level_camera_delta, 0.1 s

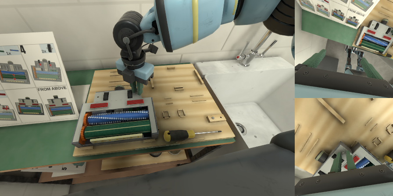R -39 327 293, 0 100 -1, 87 0 -50, 15. L -320 100 94, 0 100 0, 98 0 21, 110. Base. Head -12 52. Camera 411, 0 79 62, 100 0 0

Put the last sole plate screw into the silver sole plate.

R521482493500495500500 L500500500 B500500500
